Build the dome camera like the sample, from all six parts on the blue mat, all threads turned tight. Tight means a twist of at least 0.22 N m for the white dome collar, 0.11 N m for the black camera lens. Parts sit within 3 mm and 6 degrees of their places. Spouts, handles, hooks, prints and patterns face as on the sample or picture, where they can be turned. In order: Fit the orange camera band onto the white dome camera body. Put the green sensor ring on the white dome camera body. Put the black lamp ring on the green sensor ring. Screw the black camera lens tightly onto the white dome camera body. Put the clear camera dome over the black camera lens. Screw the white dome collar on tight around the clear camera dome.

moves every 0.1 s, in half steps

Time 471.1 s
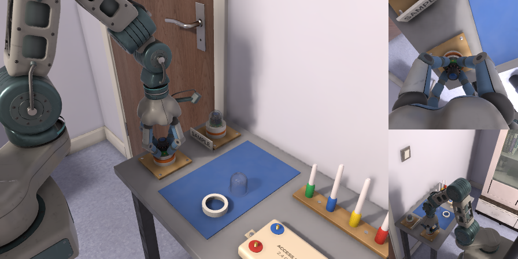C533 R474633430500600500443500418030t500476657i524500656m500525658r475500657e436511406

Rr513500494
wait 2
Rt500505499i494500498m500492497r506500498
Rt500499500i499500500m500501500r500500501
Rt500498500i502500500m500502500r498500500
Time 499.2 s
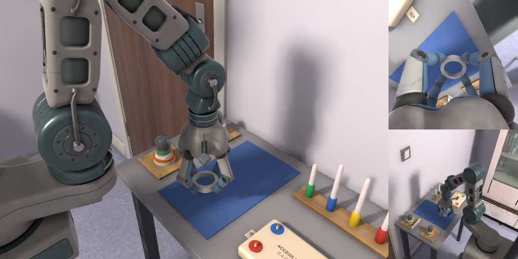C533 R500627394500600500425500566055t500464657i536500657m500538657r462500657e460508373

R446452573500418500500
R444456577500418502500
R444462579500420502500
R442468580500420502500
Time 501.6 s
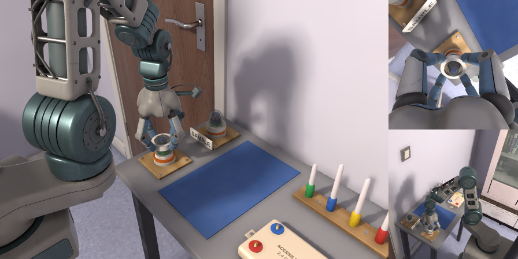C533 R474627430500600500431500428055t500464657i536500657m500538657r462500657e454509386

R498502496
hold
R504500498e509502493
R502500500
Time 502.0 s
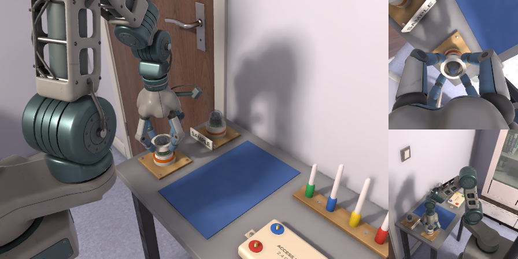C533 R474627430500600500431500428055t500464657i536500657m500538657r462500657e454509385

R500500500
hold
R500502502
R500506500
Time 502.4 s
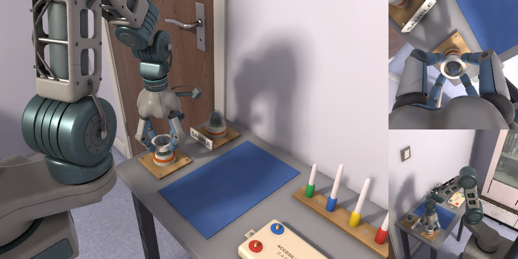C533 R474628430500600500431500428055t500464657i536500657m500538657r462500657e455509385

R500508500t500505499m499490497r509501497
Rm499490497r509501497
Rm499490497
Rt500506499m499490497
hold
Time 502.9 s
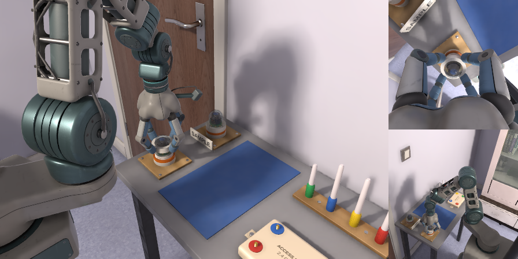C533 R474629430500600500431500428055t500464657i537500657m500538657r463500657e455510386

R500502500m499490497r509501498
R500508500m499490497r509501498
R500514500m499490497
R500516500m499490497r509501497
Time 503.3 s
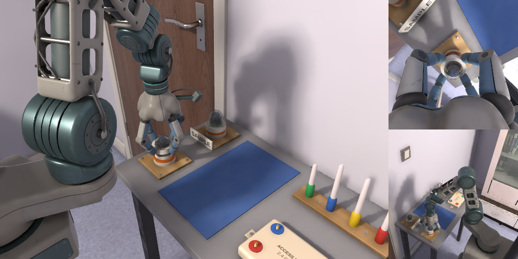C533 R474630430500600500431500428055t500464658i537500657m500538657r463500657e456510387

R500516500i492501498m499490497r509501497
R500514500i492501498m499490497r509501497
R500510500500504500500m499490497r509501497
R500506500500522500500m499490497r509501497
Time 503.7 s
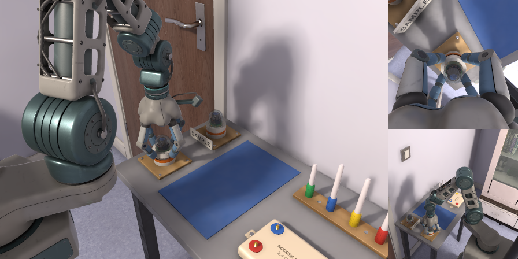C533 R474633430500600500430500428055t500464658i537500657m500538657r463500657e457511389

R500502500500546500500i491501497m499490497r509501497
R500502500500576500500i491501497m499490497
R500502500500598500500i491501497m499490497
R500502498500606500500m499490497
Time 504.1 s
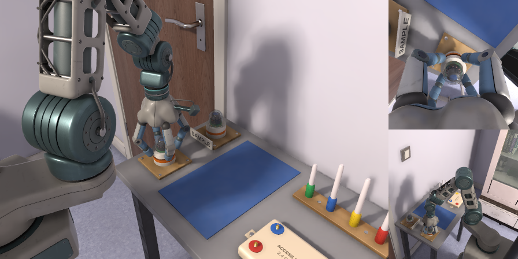C533 R474633430500600500404500471055t500464658i537500657m500538657r463500657e456511390

R500502498500608500500m499490497
R500502500500610500500m499490497
R500502500498610500500i492501498m499490497r509501498
R498502500500610500500i491501498m499490497r509501498
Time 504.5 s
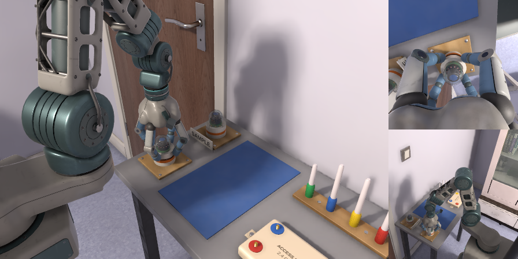C533 R474633429500600500412500548055t500464658i537500657m500538657r463500657e454510392

R498502500500610500500i491501498m499490497r509501498
R498502500500610500500m499490497r509501497
R498502500500608502500i491501497m499490497r509501497
R498502500500608502500i491501497m499490497r509501497
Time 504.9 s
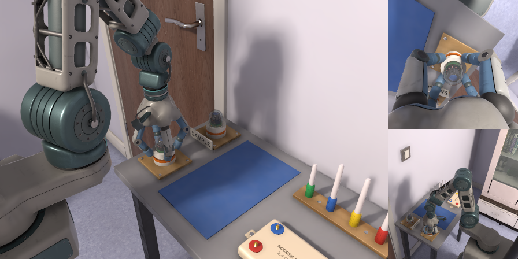C533 R474634429500600500474500596055t500464658i537500657m500538657r463500657e452509394

R498502500500610500500i492501497m499490497r509501497
R498502500500610500500m499490497
R498502500500608500500m499490497
R500500500500608502500i492501498m499490497r509501498
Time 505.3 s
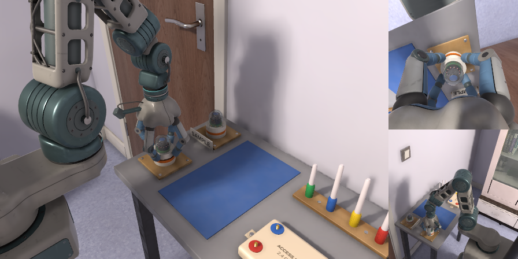C533 R474634429500600500551500586055t500464658i537500657m500538657r463500657e450509396

R500500502500610502500i492501498m499490497r509501498
R500502502500610500500i492501498m499490497r509501498
R500502502500610500500m499490497
R500500502500608500500m499490497r509501497
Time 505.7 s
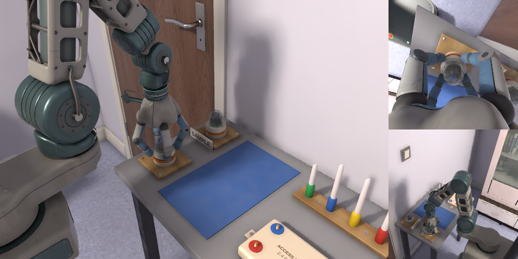C533 R474634430500600500597500523055t500464658i537500657m500538657r463500657e447509399

R500500502500608500500m499490497r509501497
R500500502500610500500m499490497r509501497
R500500502500610500500m499490497
R500500500500608500500m499490497
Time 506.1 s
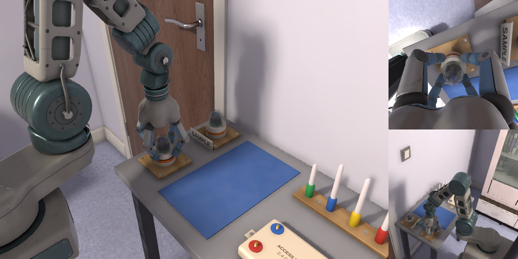C533 R474634430499600500584500446055t500464658i537500657m500538657r463500657e445509401

R502500500500608498500i492501498m499490497r509501498
R502500500500610498500i491501498m499490497r509501498
R502500500500606500500i491501498m499490497r509501498
R502500500500586500500i491501497m499490497r509501497
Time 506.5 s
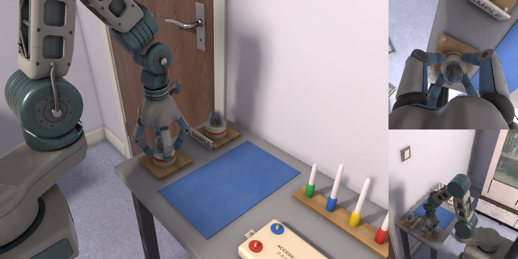C533 R474634430500600500522500402055t500464658i537500657m500538657r463500657e442510403

R500500500500564500500t500504499i494501498m499492498r507501498
R500500500500542500500t500501499i498500499m500497499r502500499
R500500500500526500500t500499500i501500500m500501500r499500500
R500500500500512500500t500497500i503500500m500503500r497500500
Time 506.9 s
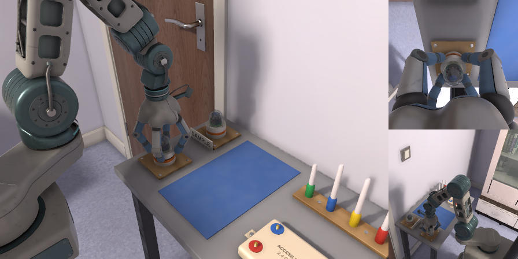C533 R474634430499600500486500401057t500463657i538500657m500539657r462500657e441510404

Rt500495500i505500500m500505500r495500500
Rt500492500i507500500m500507500r492500500
Rt500495500i505500500m500504500r496500500
hold
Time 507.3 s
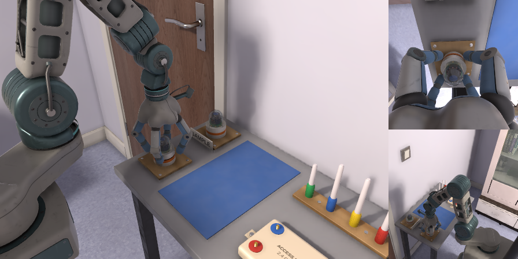C533 R474634430499600500485500401070t500456658i544500657m500545657r455500657e441510404

R500500500500496500500
R500500500500478500500
R500500500500454500500
R500500500500426500500
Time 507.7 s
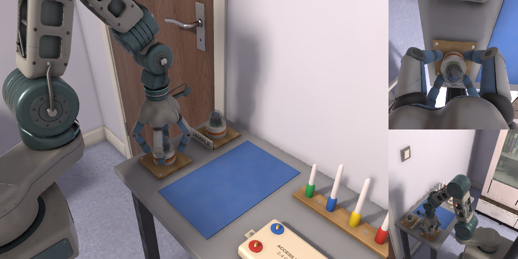C533 R474634430500600500501500400070t500455658i545500657m500545657r455500657e442510404

R500500500500404500500
R500502500500394500500
R500502498500392500500
R500500498500392500500
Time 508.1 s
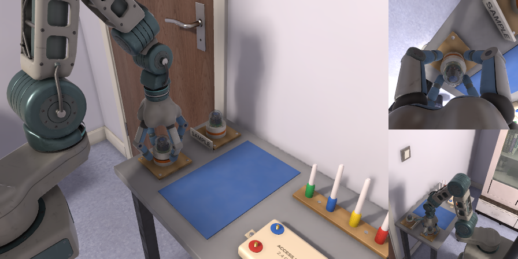C533 R474634430500600499568500427070t500455658i545500657m500545657r455500657e444510403

R500500500500392500500
R500500500500392500500
R500500500500392500500
R500500500500392502500
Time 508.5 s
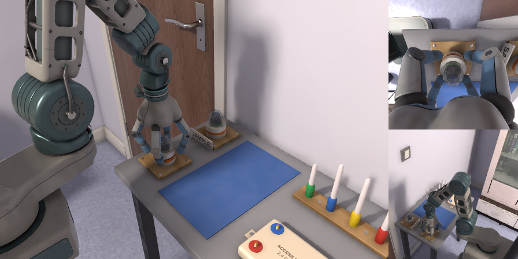C533 R474634430500600500600500498070t500455658i545500657m500545657r455500657e446509400

R500502500500392502500
R500502500500392500500
R500500500502392500500
R500500500500392500500
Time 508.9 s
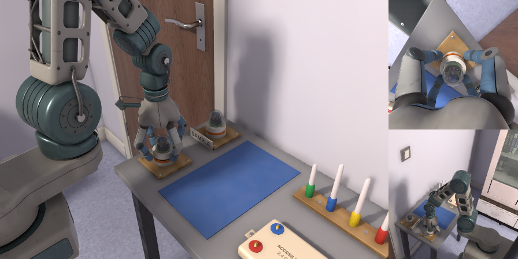C533 R474634430500600500572500570070t500455658i545500657m500545657r455500657e449509398

R500500500500392500500
R500500500500392500500
R500500498500396500500t500505500i495500500m500495500r504500500
R500502498500414500500
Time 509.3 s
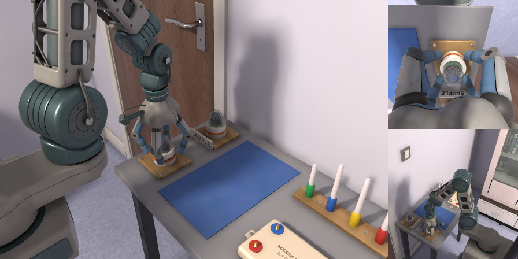C533 R474635430500600500502500600069t500456658i544500657m500544657r456500657e451510396

R500500500500438500500t500505500i495500500m500495500r504500500
R500500502500464500500t500505500i495500500m500495500r504500500
R500500500500486500500t500505500i495500500m500495500r504500500
Rt500501500i495500500m500495500r504500500
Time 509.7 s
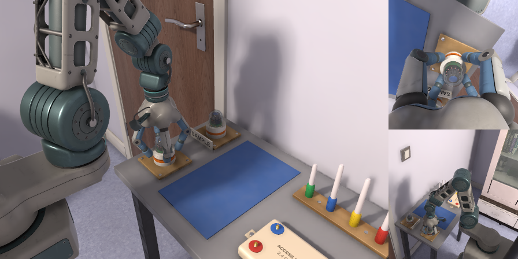C533 R474635430500600500471500596057t500462658i538500658m500538658r461500657e452510395

R500500500500506500500i500500499m500501500r504500501
R500500500500526500500t500504499i496500499m500496499r503500500
R500500500500548500500t500510497i488500496m500488496r510500497
R500500500500576500500t500514495i480500493m500480493r517500493
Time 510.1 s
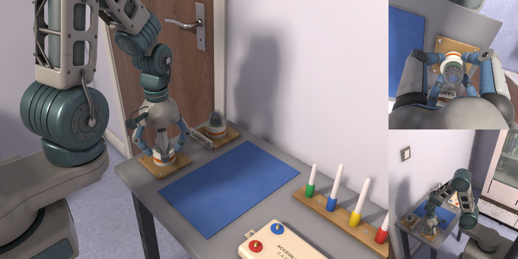C533 R474635430500600500488500599055t500463658i537500657m500537658r463500658e452510396

R500500500500598500500t500515494i479500492m500479492r519500492
R500500500500608500500t500514495
R500500500500608500500r518500493
R500500500500608500500i480500493
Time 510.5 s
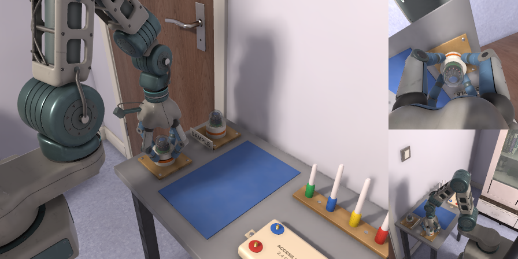C533 R474635430500600500559500581053t500464657i536500657m500536657r464500657e450509398

R500500500500610500500
R500500500500610500500
R502500500500610500500
R502500500500610500500
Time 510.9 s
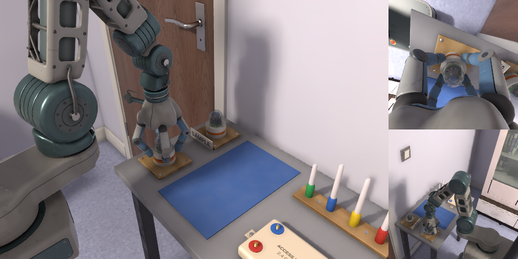C533 R474635430500600500599500514053t500464657i536500657m500536657r464500657e447509400

R500500500500610500500
R500500500500608500500
R500500500500608500500
R500500500500610500500
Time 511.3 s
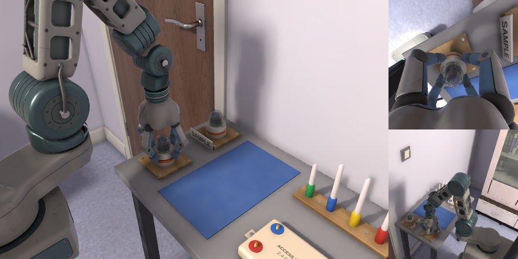C533 R474635430500600500579500439053t500464657i536500657m500536657r464500657e445510403

R500500500500610500500
R500500500500608500500
R500500500500608500500
R500500500500610500500
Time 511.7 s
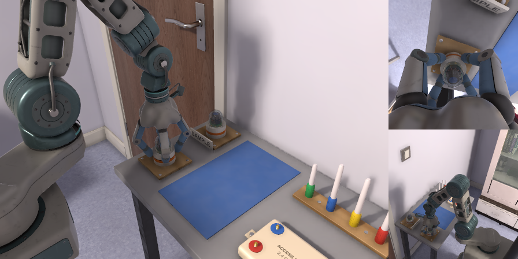C533 R474635430500600500511500401053t500464657i536500657m500536657r464500657e442510405

R500500500500606500500
R500500500500586500500
R500498500500564500500t500510497i485500495m500484495r514500495e481506510
R500498500500542500500t500503499i495500499m500495499r505500499
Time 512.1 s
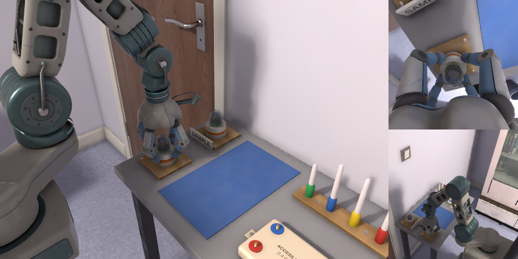C533 R474635430499600500449499414053t500464657i536500657m500537657r463500657e440511407

R500498500500526498500t500499500i501500500m500501500r499500500
R500500500500512500500t500497500i503500500m500503500r497500500
R500500500t500495500i505500500m500505500r495500500
Rt500493500i507500500m500507500r493500500
